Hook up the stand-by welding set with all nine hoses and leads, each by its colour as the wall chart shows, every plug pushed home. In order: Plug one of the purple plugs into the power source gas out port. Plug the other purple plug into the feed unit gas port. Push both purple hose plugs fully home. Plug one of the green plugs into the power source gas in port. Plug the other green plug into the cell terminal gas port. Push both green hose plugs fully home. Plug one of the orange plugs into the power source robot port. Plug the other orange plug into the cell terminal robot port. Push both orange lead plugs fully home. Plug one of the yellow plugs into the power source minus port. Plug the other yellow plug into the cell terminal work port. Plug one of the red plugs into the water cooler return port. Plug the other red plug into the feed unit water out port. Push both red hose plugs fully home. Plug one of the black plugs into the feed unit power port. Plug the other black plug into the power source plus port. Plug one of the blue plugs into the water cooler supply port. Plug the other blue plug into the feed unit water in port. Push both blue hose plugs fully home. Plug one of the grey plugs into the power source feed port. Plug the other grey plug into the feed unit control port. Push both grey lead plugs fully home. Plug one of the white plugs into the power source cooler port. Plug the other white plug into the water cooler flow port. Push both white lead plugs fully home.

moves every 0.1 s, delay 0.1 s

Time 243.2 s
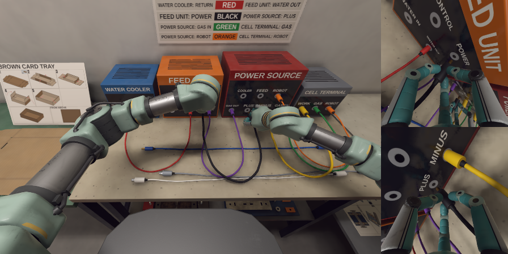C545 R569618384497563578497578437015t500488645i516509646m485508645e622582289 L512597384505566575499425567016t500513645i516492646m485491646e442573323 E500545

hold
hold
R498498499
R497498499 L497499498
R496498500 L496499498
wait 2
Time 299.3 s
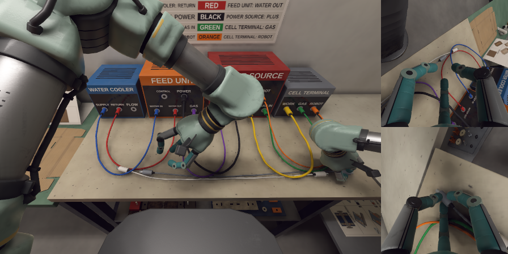C545 R637628324566575494425566506012t500488646i514506646m487506646e636553276 L486590315435576500424435499033t500525647i521488646m479488647e465507311 E500545

R496486499500500493500
R496486499500500493500
R497488499
hold
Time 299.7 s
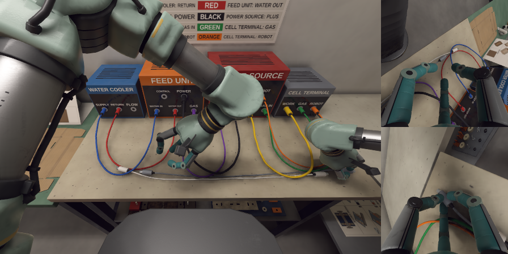C545 R636625324571570494430571506011t500490645i514506646m487506646e635551278 L486590315435576500424435499033t500525647i521488646m479488647e464507310 E500545

hold
hold
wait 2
R505498499 L499500499
R511498499 L499502499
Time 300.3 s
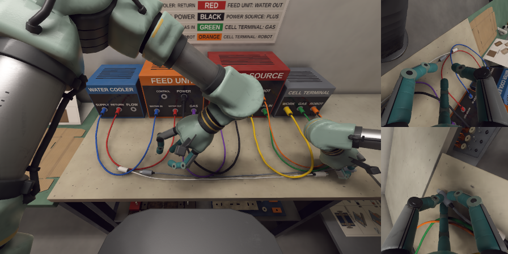C545 R636623324572569494431572505011t500490645i514506646m487506646e634551279 L486590315435576500424435499033t500525647i521488646m479488647e464507310 E500545

R520498499 L499506499
R525498498 L499511499
R526498499 L498521499
R525498499 L498530499
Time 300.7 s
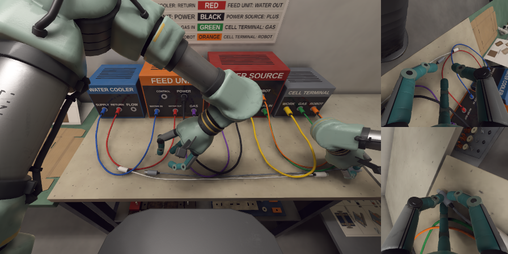C545 R643624324572570494431572506011t500490645i514506646m487506646e637552275 L486593315435576500424435499033t500525647i521488646m479488647e465509312 E500545

R522498499 L498541499
R521498499 L498548499
R520498498 L498549499
R519498499 L498544499e504541515
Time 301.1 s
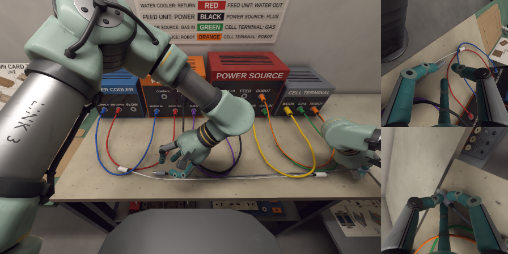C545 R650624324572569494431572505011t500490645i514506646m487506646e638553271 L485607315435576500424435499033t500525647i521488646m479488647e467519316 E500545

R516498498 L498533499e503533511
R513497499 L499523499
hold
L499506499
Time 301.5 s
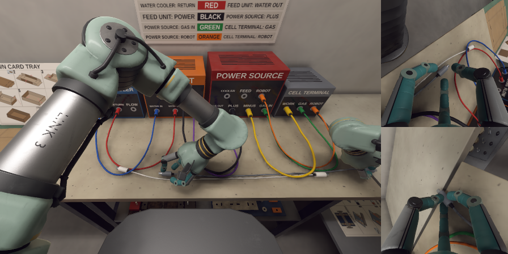C545 R654624324572570494431572506011t500490645i514506646m487506646e639553269 L485615316435576500424435499033t500525647i521488646m479488647e467526319 E500545

R501498499
hold
hold
hold
L496503504500502500500t500496500i497502500m503502500
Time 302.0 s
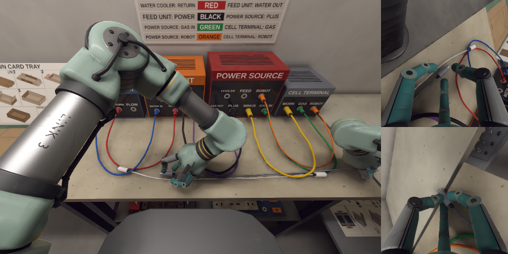C545 R655623324572569494431572505011t500490645i514506646m487506646e639553268 L485617316435576500424435499033t500525647i521488646m479488647e468528319 E500545

L494508509500503500500t500496499i496502499m504503499
L490515514500505500500t500497500i498502500m502502500
L489519516500505500500t500497499i496502499m504502499
L490520514500505500500t500501500i501500500m499500500
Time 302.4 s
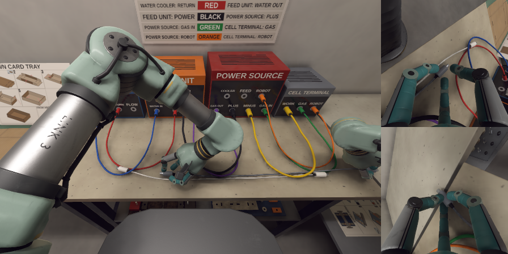C545 R655623324572569494431572506011t500490645i514506646m487506646e639553268 L483619319435576502424435502026t500521646i518489646m482490646e466530320 E500545

L493519511500504500500t500500501i500500501m499500500
L496515509t500501501m499499501
L498511508
L499508508
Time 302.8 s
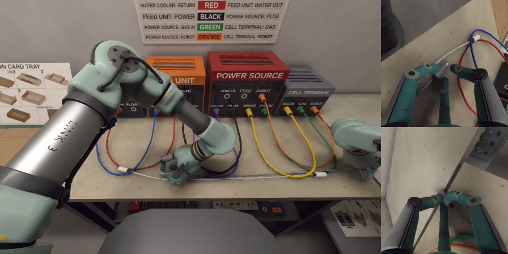C545 R655623324572569494431572505011t500490645i514506646m487506646e639553268 L482625322435576504424435505026t500521647i518489647m482490647e465536322 E500545

L499506506
L499505503500500499500
L499504500
hold
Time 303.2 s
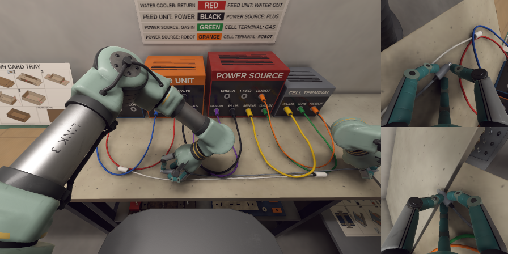C545 R655623324572569494431572506011t500490645i514506646m487506646e639553268 L482628325436576504424435505025t500521647i518491647m482490647e464539322 E500545

L499502499m499499500
Li500498500
Li500497500
Li500496500m499497501
Li500495500m499496501
hold
Li500495501
L498501498t500495499i497498501m502498501
Lt500494500i492502501m503500501
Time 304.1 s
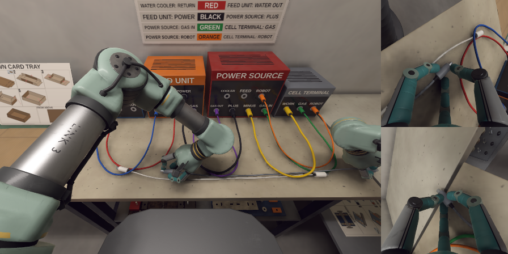C545 R655623324572569494431572506011t500490645i514506646m487506646e639554268 L482628325436577504424436505024t500521647i518491646m483491646e464539323 E500545

L498502498t500494500i495501501
Lt500495500i496501501m504501501
Lt500497499i497500499m503500500
Lt500493497i491503496m508503497
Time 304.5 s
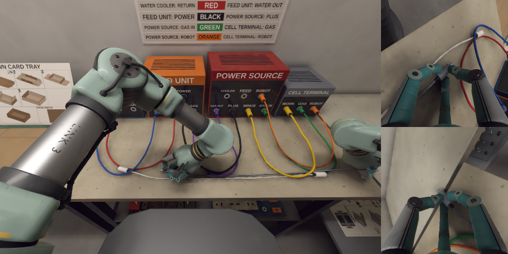C545 R655623324572569494431572506011t500490645i514506646m487506646e639554268 L482628325436577504424436505016t500516647i514494647m485493647e464539323 E500545

Lt500489494i487506493m513505493
Li486506493
Lt500489495
L499498499500500501500
L500495499500500503500m513505494
